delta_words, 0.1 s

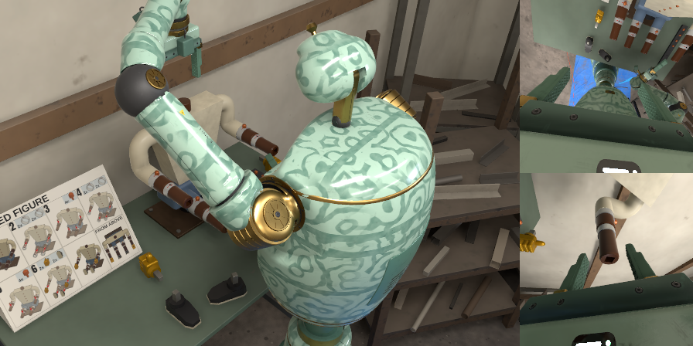R 65 1027 1372, -44 -18 88, -36 -86 -36, 60. L -172 612 1124, 0 100 0, 64 0 77, 110. Base. Camera 1268, 1 61 79, 100 -2 0

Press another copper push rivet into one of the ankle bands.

R right 11 up 14 away 6 tipnear 4 cw 2 tipright 3 close 3 L right 0 B500500500
